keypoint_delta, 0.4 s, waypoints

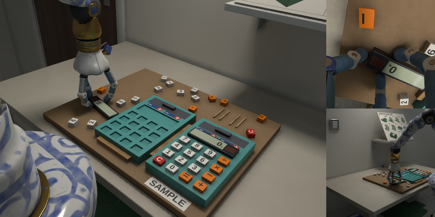R -176 415 673, 1 100 0, 65 0 -76, 45, tips 0 -31 146, 27 16 146, -26 15 146. Base. Camera 1252, 3 55 84, 100 -5 0

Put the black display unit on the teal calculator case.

R500500500513499484486500516t500512500i490494500m510494500 B500500500
